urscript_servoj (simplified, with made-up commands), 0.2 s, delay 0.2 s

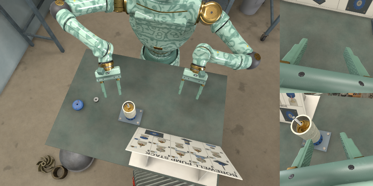R joints 130 46 -109 115 -129 60 42, 613 -137 991, 66 29 -69, 40 -91 0, 58. L joints 67 56 -48 143 79 -114 -79, 508 219 929, 71 -7 -70, -9 -100 1, 78. Torso joints 198. Base. Camera 926 101 1821, -38 -12 -92, -24 97 -3
right: servoj([2.2680, 0.8042, -1.9028, 2.0131, -2.2430, 1.0408, 0.7258])
right: rq_move(121)
left: servoj([1.1637, 0.9860, -0.8313, 2.4947, 1.3728, -1.9843, -1.3812])
left: rq_move(74)
set_torso([0.198])
set_base([0.000, 0.000, 0.0000])

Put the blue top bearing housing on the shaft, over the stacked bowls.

right: servoj([2.2434, 0.9772, -1.9638, 1.9942, -2.1978, 0.9438, 0.5885])
right: rq_move(100)
left: servoj([1.1678, 0.9855, -0.8314, 2.4956, 1.3774, -1.9887, -1.3777])
set_torso([0.197])
